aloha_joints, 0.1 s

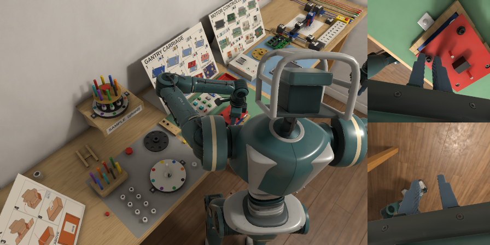R joints 101 73 -103 77 -86 88 -159, 458 -521 975, 0 1 -100, -30 -95 -1, 30. L joints 89 29 -100 118 83 -81 -12, 354 66 913, 2 0 -100, 98 -21 1, 14. Torso joints 401. Base. Camera -473 318 1946, 62 -2 -78, -3 -100 0
[1.551, 0.506, -1.739, 2.066, 1.455, -1.422, -0.212, 0.13, 1.760, 1.278, -1.799, 1.344, -1.498, 1.536, -2.775, 0.28, 0.401, 0.000, 0.000, 0.000]

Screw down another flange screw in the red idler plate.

[1.543, 0.504, -1.732, 2.064, 1.450, -1.431, 0.295, 0.13, 1.759, 1.278, -1.799, 1.344, -1.498, 1.535, -2.775, 0.28, 0.401, 0.000, 0.000, 0.000]
